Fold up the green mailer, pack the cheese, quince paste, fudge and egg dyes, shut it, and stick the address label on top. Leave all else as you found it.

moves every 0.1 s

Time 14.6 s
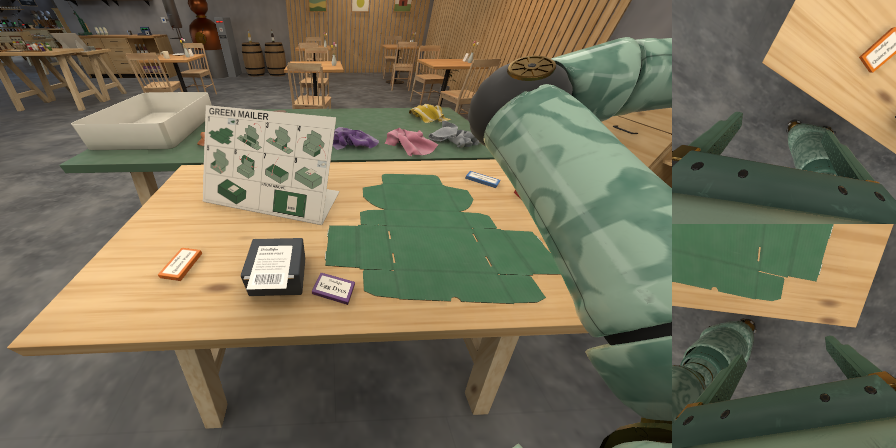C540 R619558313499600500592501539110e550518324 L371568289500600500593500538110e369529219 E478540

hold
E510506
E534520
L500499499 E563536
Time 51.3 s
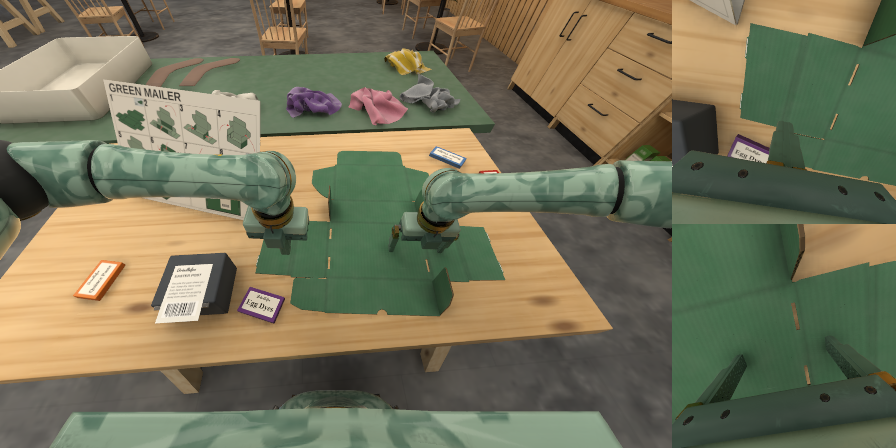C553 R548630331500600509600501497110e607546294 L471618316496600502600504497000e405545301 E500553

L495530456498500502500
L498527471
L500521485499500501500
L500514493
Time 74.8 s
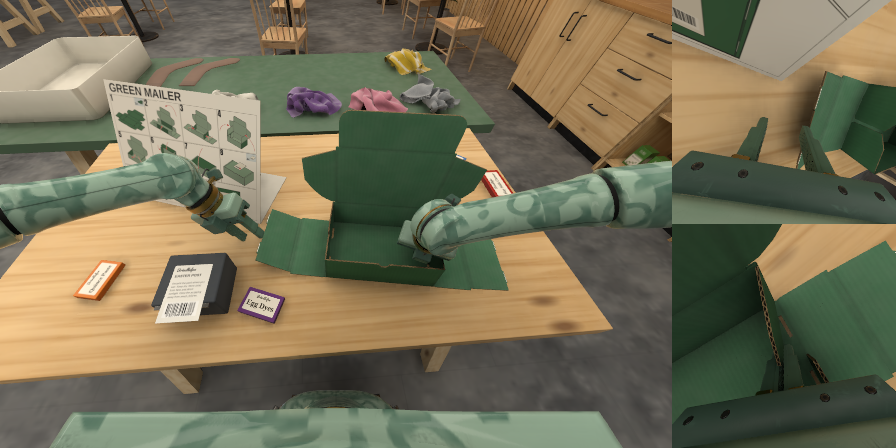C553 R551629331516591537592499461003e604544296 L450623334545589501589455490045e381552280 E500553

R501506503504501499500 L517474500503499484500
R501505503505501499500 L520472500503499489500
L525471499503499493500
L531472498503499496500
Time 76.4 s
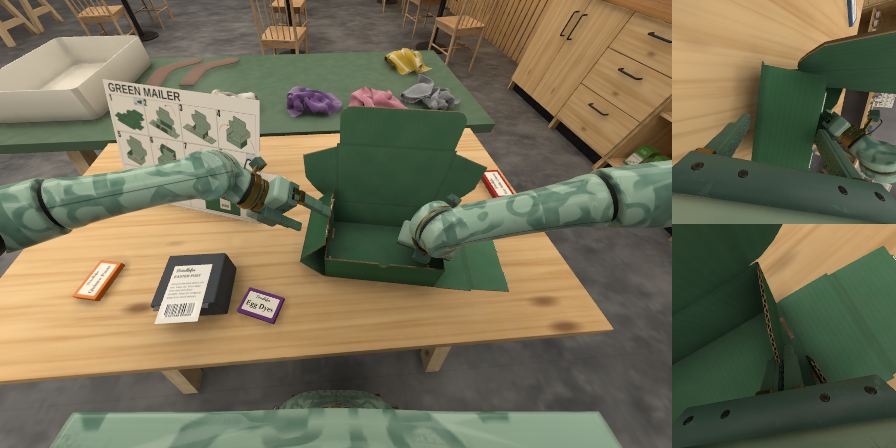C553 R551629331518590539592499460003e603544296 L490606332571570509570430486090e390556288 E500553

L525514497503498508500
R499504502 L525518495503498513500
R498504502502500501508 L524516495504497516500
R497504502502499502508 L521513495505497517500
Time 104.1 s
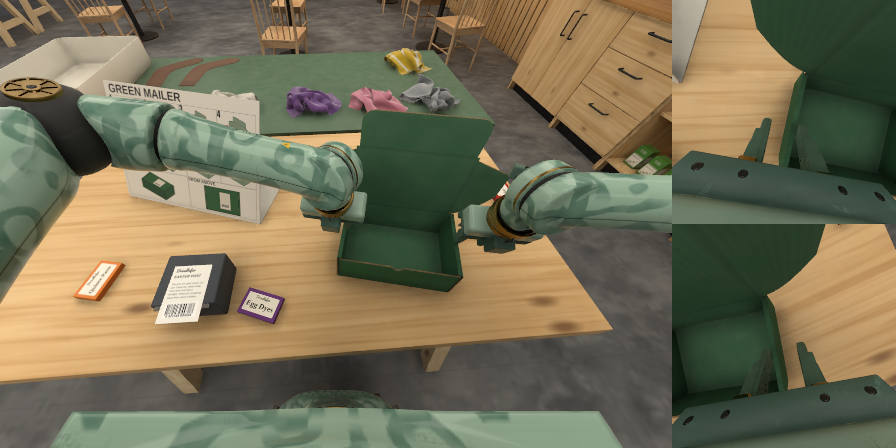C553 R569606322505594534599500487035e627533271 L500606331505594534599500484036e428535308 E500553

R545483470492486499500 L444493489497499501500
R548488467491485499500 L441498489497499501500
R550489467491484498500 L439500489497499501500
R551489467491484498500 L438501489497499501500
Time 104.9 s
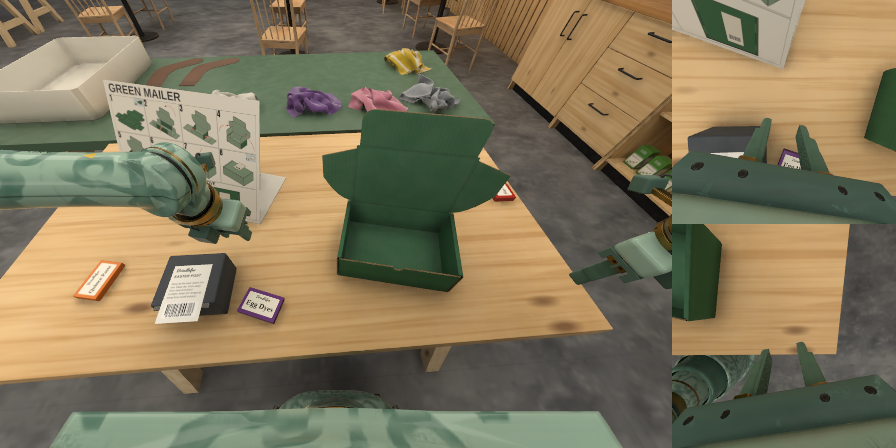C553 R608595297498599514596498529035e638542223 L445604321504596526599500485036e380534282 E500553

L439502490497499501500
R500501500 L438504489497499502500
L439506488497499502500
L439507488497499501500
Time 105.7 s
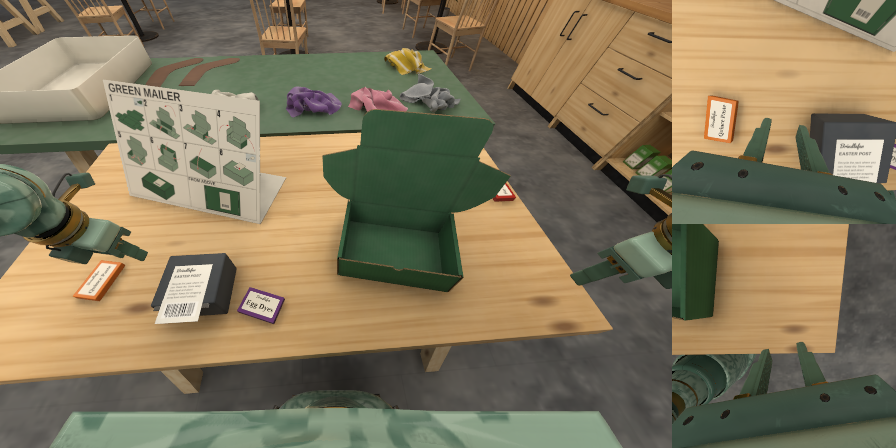C553 R608595296500599513596497528035e638541223 L396609313503598519599500486036e361537240 E500553

L440507489497499501500
L442507489497499502500
L449506490
L457505491498499501500
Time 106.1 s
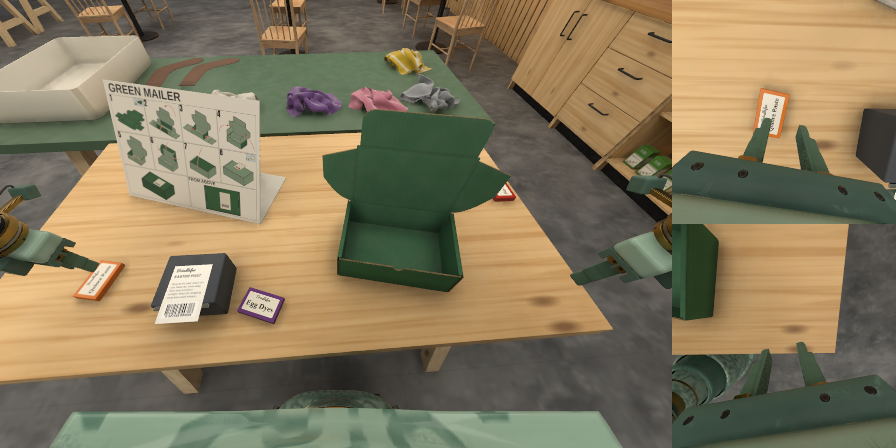C553 R608595296500599513596497528035e638541223 L368612308502599515599500487036e361538230 E500553

L474502495e501503496
L491501498
hold
L500499500
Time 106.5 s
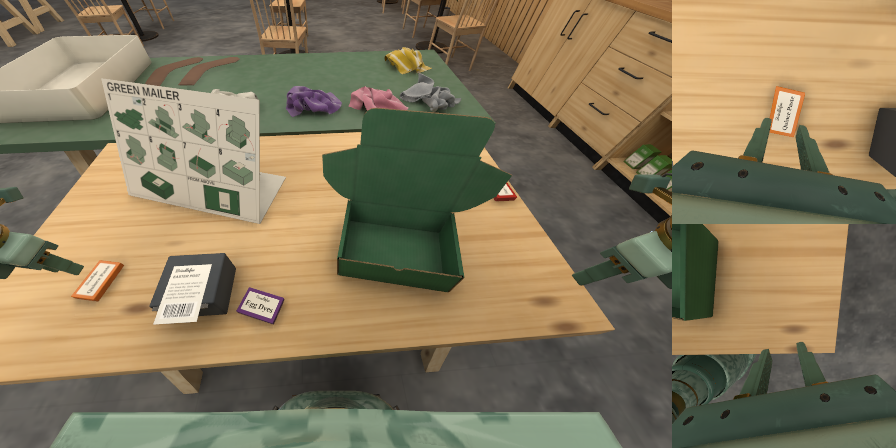C553 R608595296500599513596497528035e638542223 L364612306501599514599501487036e361538229 E500553

hold
hold
hold
R500499499
hold
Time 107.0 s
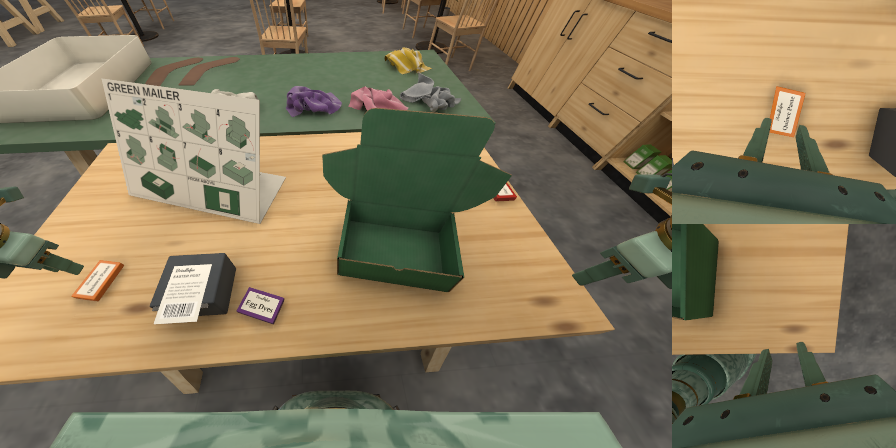C553 R608594296500599513596497528035e638541223 L364612307501599514599501487036e361538229 E500553

hold
L500518502500500500540
L500535503500499500540
L501536504500499500527
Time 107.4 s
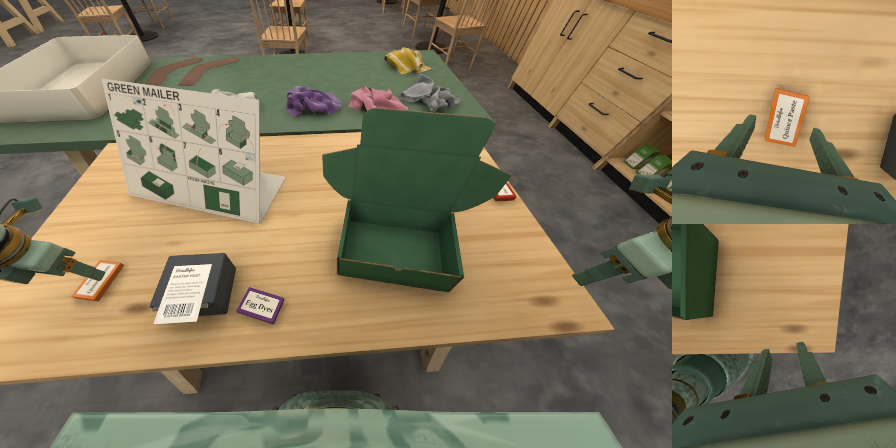C553 R608594296500599512596497528035e638541223 L364622307501599513599501488081e361538232 E500553

L501530503
L500521501
L500514500
L500507500
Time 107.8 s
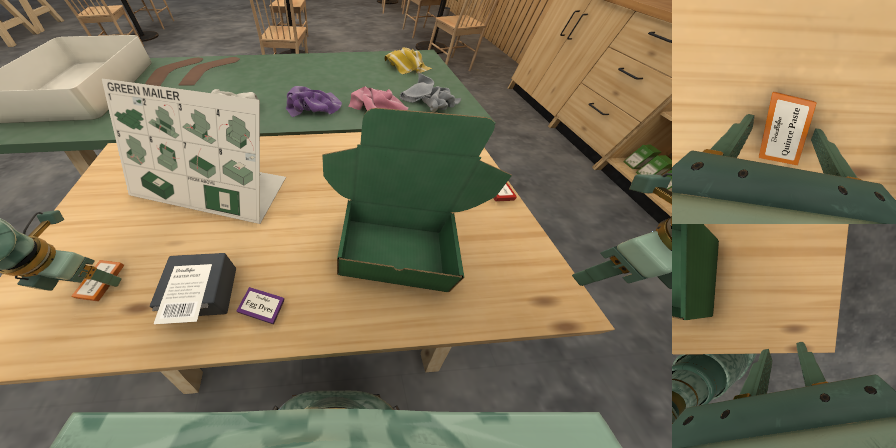C553 R608594296500599513596497528035e638542223 L364630308501599513599501488081e361539238 E500553

hold
hold
L500500500500500500460
hold
hold
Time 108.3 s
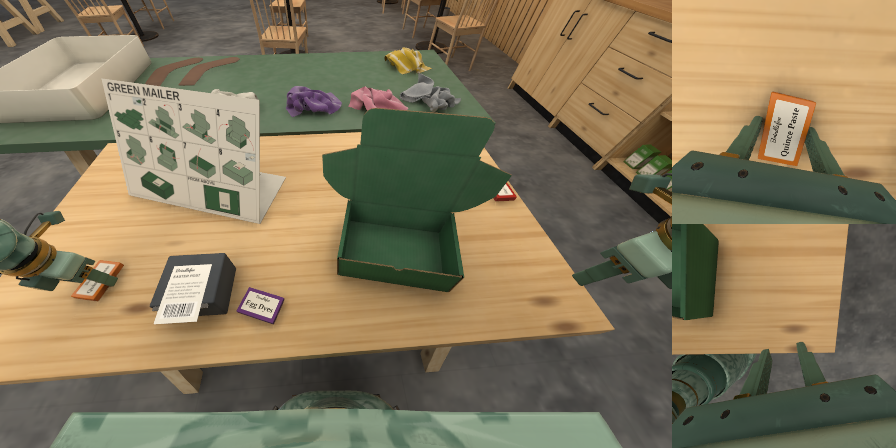C553 R608594296500599512596497528035e638542223 L364630308501599514599500488055e361539238 E500553

hold
L500491500
L502474500
L514465500500501501500
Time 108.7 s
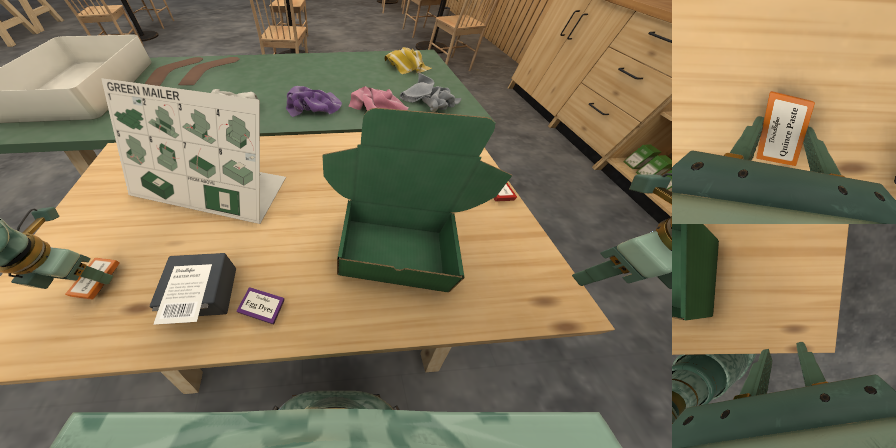C553 R608594296500599512596497528035e638541223 L365625308501599514599501488054e361539235 E500553

R501499499 L534465499500503501500
L548471499500504500500
L555476499499504500500
L559478499499505500500
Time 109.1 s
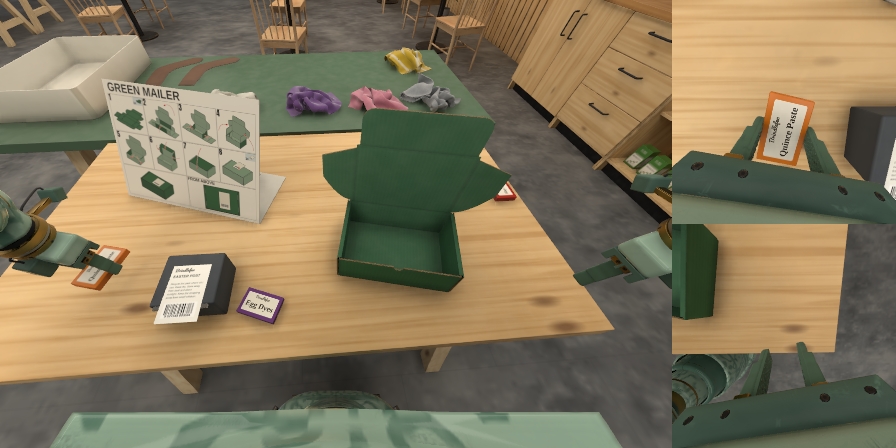C553 R608594296500599512596497528035e638542223 L383612308500599514599502483054e361537234 E500553

R500500500 L560478499499505501500
L560478499499505500500
L561477499499505500500
L557479499499505500500e508493540
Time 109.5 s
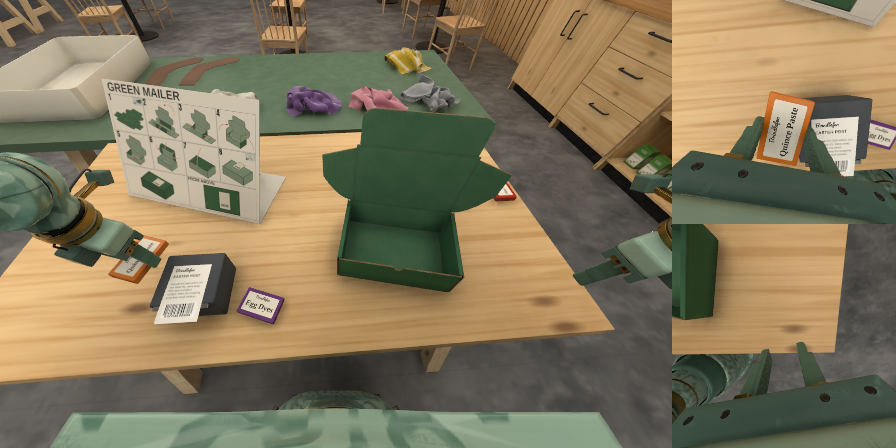C553 R608594296500599512596497528035e638542223 L409602307499599513597504476054e362537245 E500553

L552481499499504500500e511491541
L537486499500503500500
L517494499
hold
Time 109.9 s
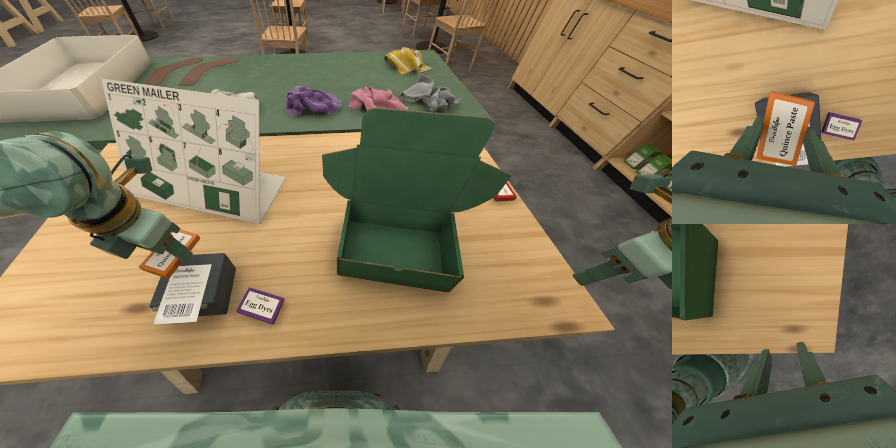C553 R608594296500599512596497528035e638542223 L424597307499599513596505472054e366535258 E500553

hold
hold
B501497504
B505487515
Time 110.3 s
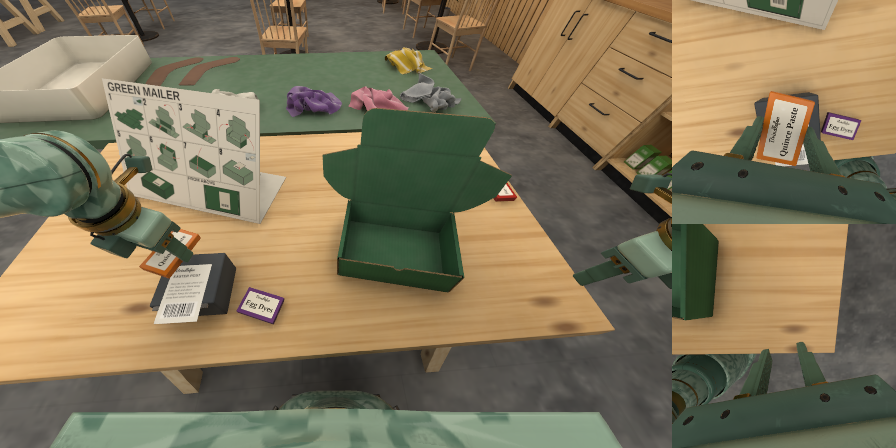C553 R608594296500599513596497528035e638542223 L425597307500599513596504472054e366535258 E500553

B511475529
B517464542
L503499501499500501500 B521455552
L501499500 B524450558
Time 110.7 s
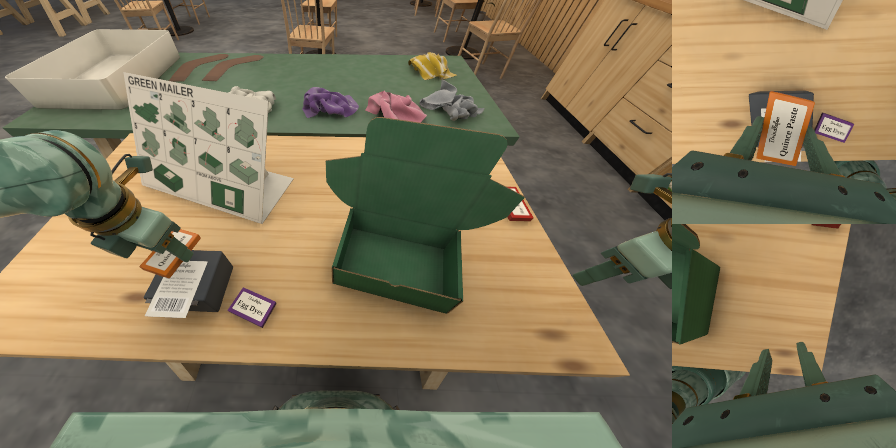C553 R608594296500599513596497528035e640542227 L425597307499599512596504472054e368535257 E500553

B525449560
L500500500 B523451557
B520456551
B515466539
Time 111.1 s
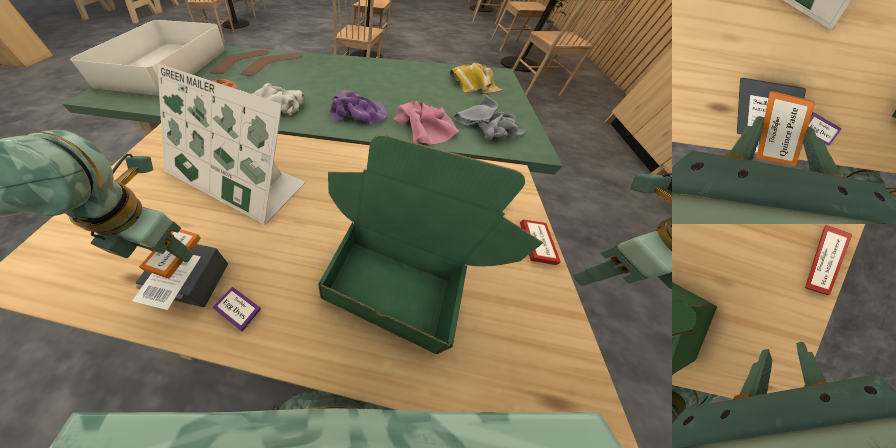C553 R608595296499599512596497528035e637541223 L424597307499599512596505472054e365535258 E500553

B510477526
B504490511
hold
hold
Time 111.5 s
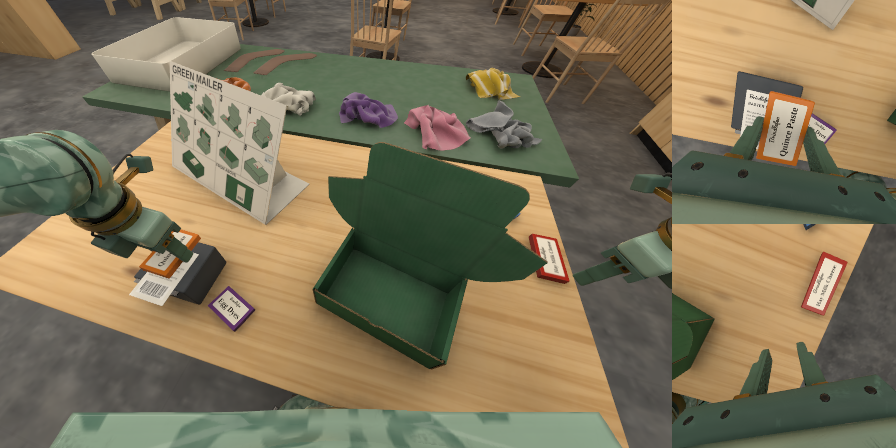C553 R608594296500599512596497528035e638541223 L425597307499599512596504472054e366535258 E500553

hold
hold
R504506522503497502500
R507512544506495504500
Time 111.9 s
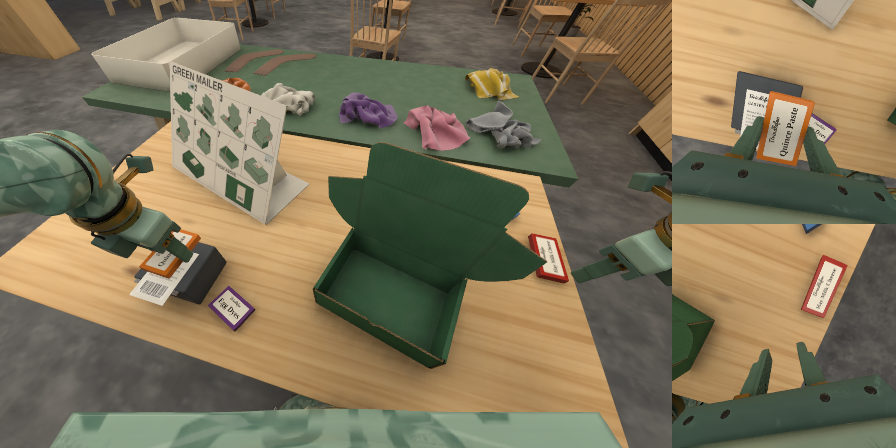C553 R609595300498599514595498530035e638541226 L425597307499599512596504472054e366535259 E500553

R508514552507494504500
R509514552508494504500
R509514551508494504500
R509514551508494504500
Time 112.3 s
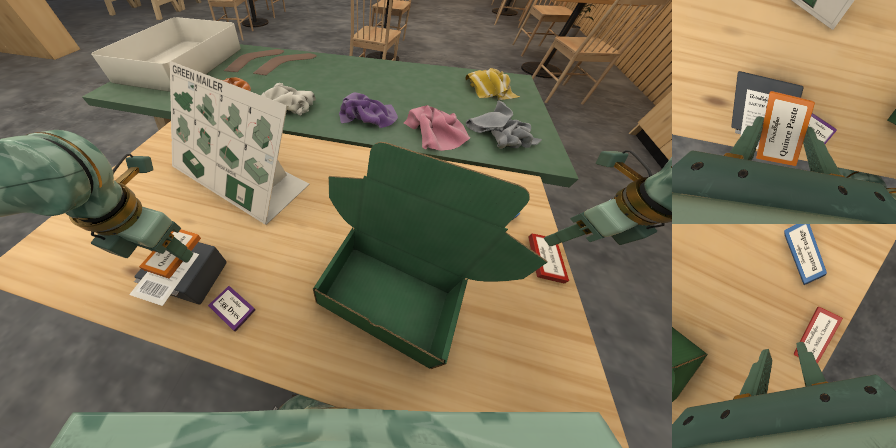C553 R612602323490597523592500539035e638536241 L425597307499599512596504472054e366535259 E500553

R509513553509494504500
R509513552509494503500e490495539
R509513551509494503500e487498540
R509511549508495504500e485505538
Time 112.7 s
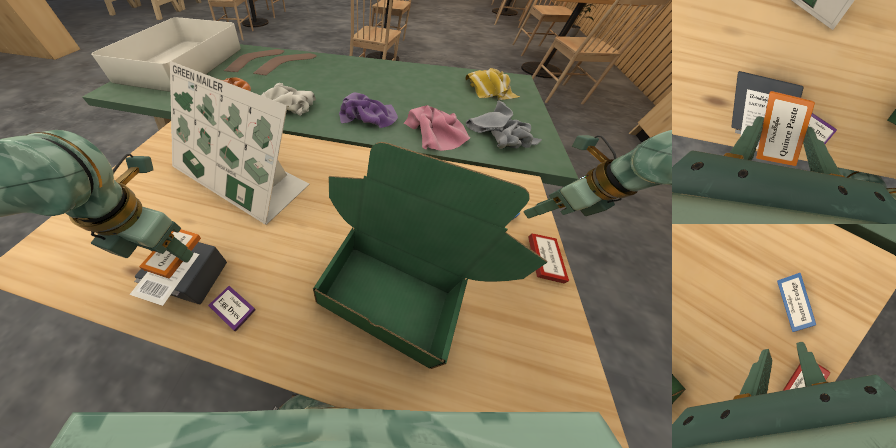C553 R616608346482593533588501548035e633534259 L425597307499599512596504472054e366535258 E500553

R507511542507496503500e485509533
R506508532506496502500e487509525
R503503517
R501501505
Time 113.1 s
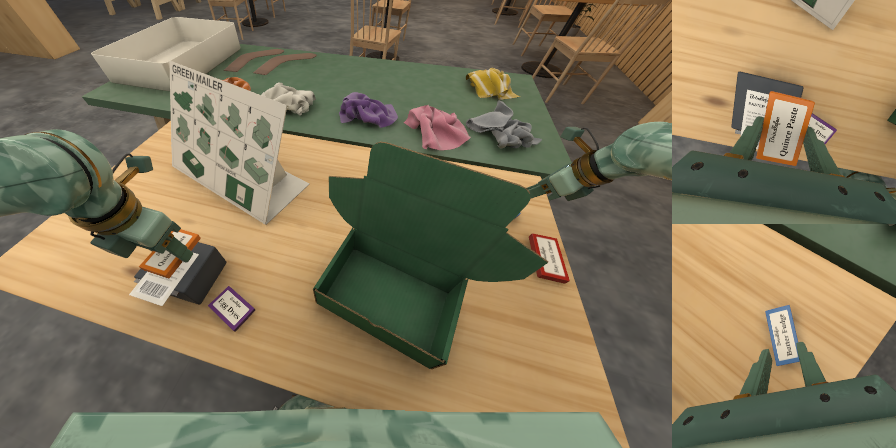C553 R618612360476589538585501553035e627537270 L425597307499599512596504472054e366535258 E500553

hold
hold
R495515508501500500540
R491530516
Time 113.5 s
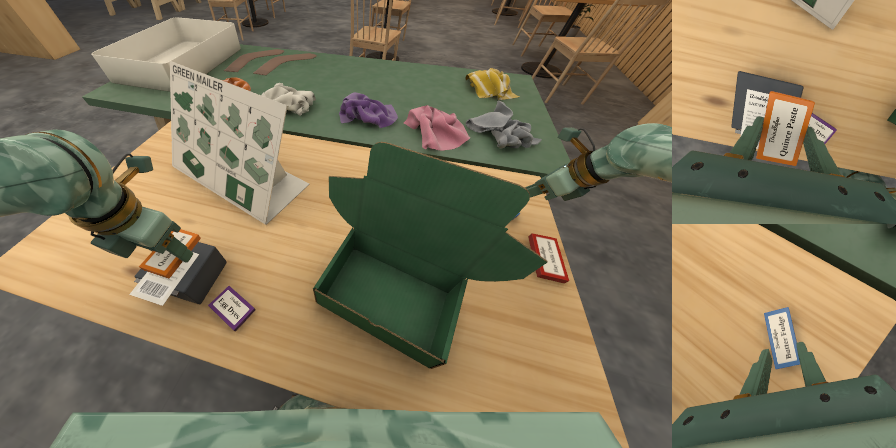C553 R617615362476589539585500553035e626539273 L425597307499599512596504472054e366535259 E500553

R491533516
R493529511
R496521506
R498514503
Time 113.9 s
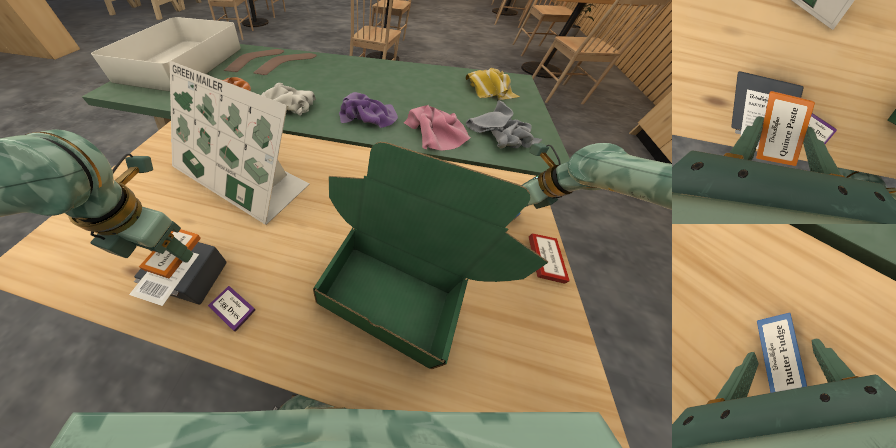C553 R614627367476589539585500553075e620547280 L425597307499599512596504472054e366535258 E500553

R499508502
hold
hold
R499501500
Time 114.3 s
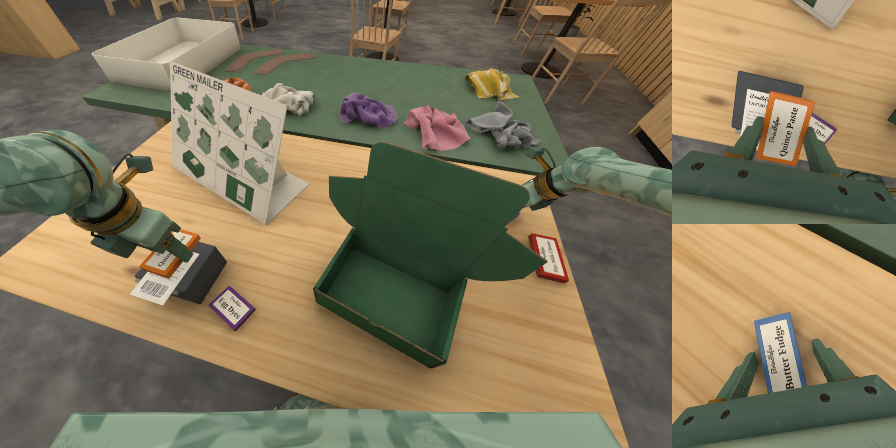C553 R614629367476589539585500552075e619549281 L425597307499599512596504472054e366535259 E500553

hold
hold
R499501500499500500460
hold
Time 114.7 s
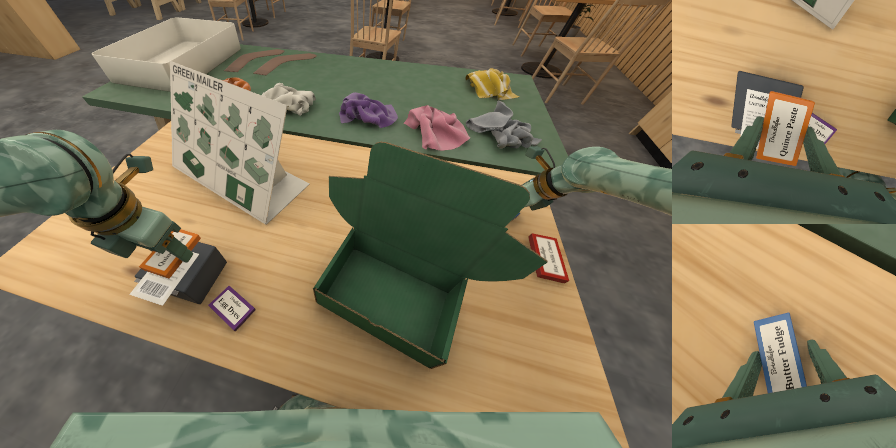C553 R614629367477589539585500552064e619548281 L425597307499599512596504472054e366535259 E500553

hold
hold
R499498499
R499484498
